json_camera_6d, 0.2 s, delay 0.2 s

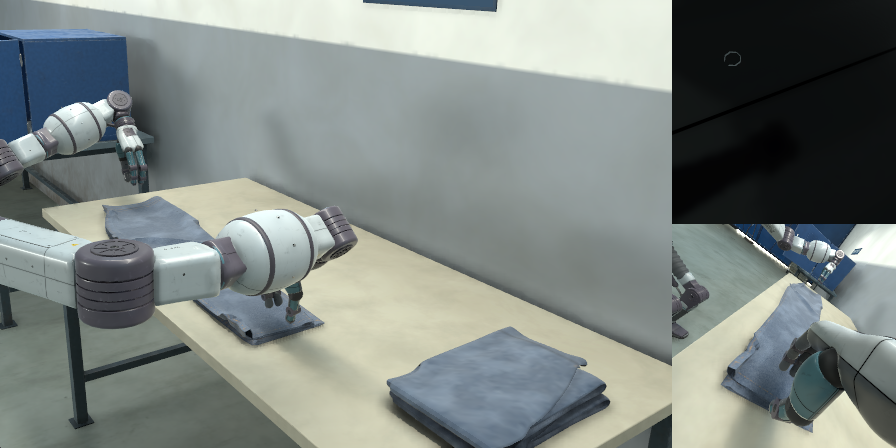R -117 178 1556, -10 91 41, -59 -39 71, 49, tips 21 23 153, 30 93 155, 6 93 155. L -660 -150 2340, 3 97 22, -60 -16 78, 50, tips 22 -23 154, 30 -93 155, 6 -93 155. Base. Camera 733, 3 -95 -32
{"right": {"position": [-0.117, 0.178, 1.556], "rotation": [-0.801, 0.174, -0.572, -0.590, -0.388, 0.708], "gripper": 0.049, "thumb": [0.021, 0.023, 0.153], "index": [0.030, 0.093, 0.155], "middle": [0.006, 0.093, 0.155]}, "left": {"position": [-0.660, -0.150, 2.340], "rotation": [-0.801, 0.156, -0.578, -0.598, -0.163, 0.785], "gripper": 0.050, "thumb": [0.022, -0.023, 0.154], "index": [0.030, -0.093, 0.155], "middle": [0.006, -0.093, 0.155]}, "base": [0.000, 0.000, 0.000]}

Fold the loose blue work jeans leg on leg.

{"right": {"position": [-0.117, 0.201, 1.563], "rotation": [-0.801, 0.174, -0.572, -0.589, -0.395, 0.705], "gripper": 0.050, "thumb": [0.021, 0.023, 0.153], "index": [0.030, 0.093, 0.155], "middle": [0.006, 0.093, 0.155]}, "left": {"position": [-0.660, -0.150, 2.340], "rotation": [-0.801, 0.156, -0.578, -0.598, -0.163, 0.785], "gripper": 0.049, "thumb": [0.022, -0.023, 0.154], "index": [0.030, -0.093, 0.155], "middle": [0.006, -0.093, 0.155]}, "base": [0.000, 0.000, 0.000]}
